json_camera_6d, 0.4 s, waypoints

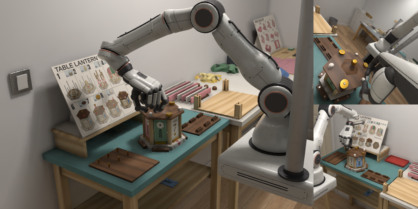R -24 36 1495, 9 94 33, 96 2 -29, 9, tips 24 45 155, 25 87 157, 10 63 91, -14 59 81, -32 59 74. Base. Camera 720, -3 -93 -35
{"arm": {"position": [-0.024, 0.036, 1.495], "rotation": [0.282, -0.345, 0.895, 0.956, 0.018, -0.294], "gripper": 0.009, "thumb": [0.024, 0.045, 0.155], "index": [0.025, 0.087, 0.157], "middle": [0.010, 0.063, 0.091], "ring": [-0.014, 0.059, 0.081], "little": [-0.032, 0.059, 0.074]}, "base": [0.000, 0.000, 0.000]}

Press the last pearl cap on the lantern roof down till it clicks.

{"arm": {"position": [0.003, -0.030, 1.454], "rotation": [0.292, -0.344, 0.892, 0.955, 0.046, -0.294], "gripper": 0.023, "thumb": [0.023, 0.036, 0.156], "index": [0.023, 0.097, 0.157], "middle": [0.008, 0.062, 0.105], "ring": [-0.014, 0.057, 0.093], "little": [-0.030, 0.056, 0.082]}, "base": [0.000, 0.000, 0.000]}
